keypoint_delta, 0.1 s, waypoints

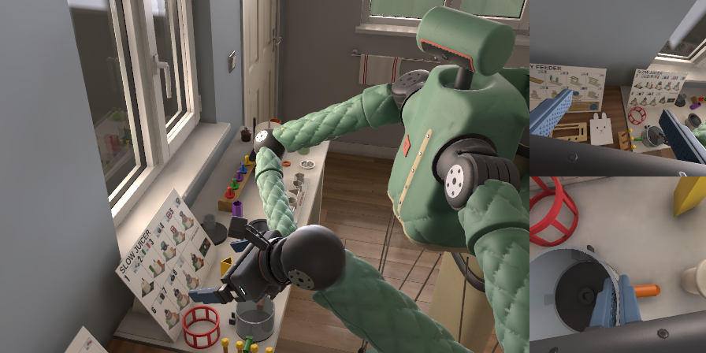R -19 1163 1078, -49 87 7, 13 0 99, 6. L -73 574 592, -68 57 47, 51 -10 86, 110. Base. Camera 1230, 0 55 84, 100 -1 0

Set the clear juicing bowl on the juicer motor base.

R500482500500500506498500494 L500500499500501500500500500 B500500500
